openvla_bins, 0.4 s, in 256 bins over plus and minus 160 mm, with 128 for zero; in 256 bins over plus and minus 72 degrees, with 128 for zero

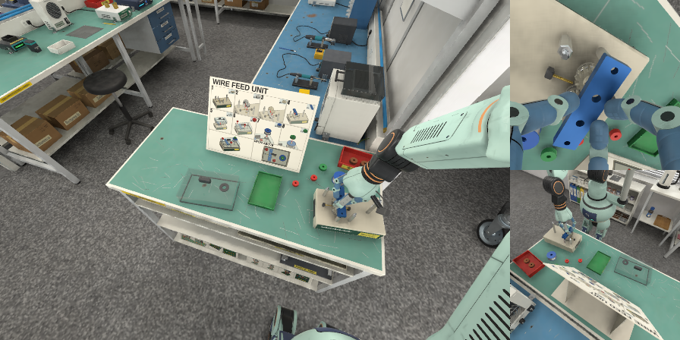R 271 94 655, -19 54 82, -96 -26 -6, 22, tips 0 -25 146, 13 11 144, -11 11 144. Base. Camera 1525, 0 -58 -82

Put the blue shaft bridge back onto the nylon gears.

128 131 133 128 128 128 14 128 128 128 128 128 128 128 128 128 128 128 128
